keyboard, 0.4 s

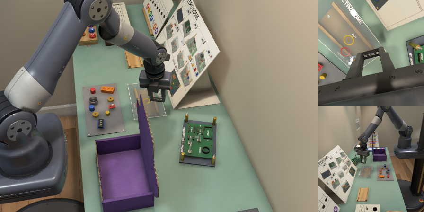R 19 973 994, 8 99 7, 98 -7 -18, 36. Base. Camera 1054, 2 71 70, 100 -3 0

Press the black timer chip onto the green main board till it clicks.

> d80 r3 s36 k4 q32 l2 x36
